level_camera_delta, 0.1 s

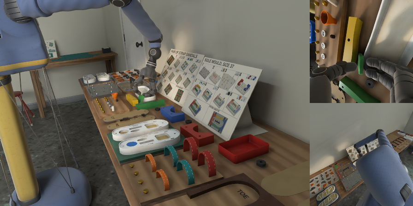R -121 456 1529, -38 89 -24, 76 45 46, 21, tips 0 -23 159, 15 21 160, -15 21 160. Base. Camera 474, -3 32 95, 100 9 0

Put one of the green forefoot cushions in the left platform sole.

R497502498502500495489t500506500i500495500m500495500 B500500501
